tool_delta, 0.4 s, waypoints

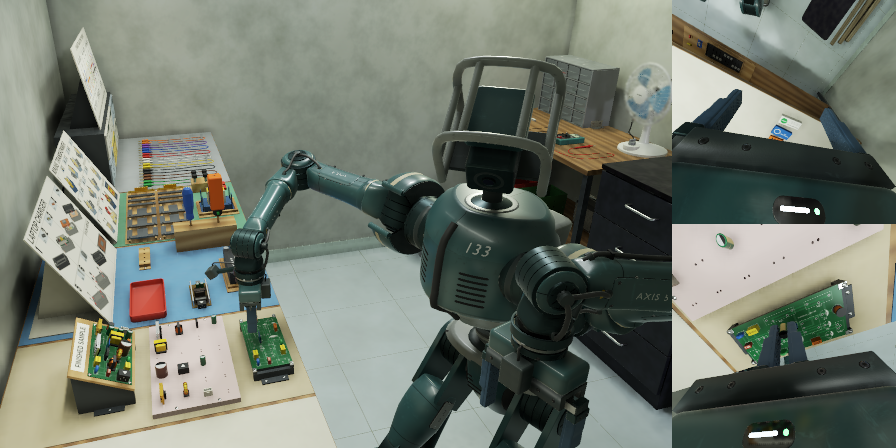R -190 800 1149, -1 100 0, -12 0 99, 11. L 238 549 575, 0 100 0, 56 0 -83, 110. Base. Camera 865, 0 43 90, 100 0 0

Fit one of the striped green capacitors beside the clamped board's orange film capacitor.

R473542500499499591495 L500500500 B500500500
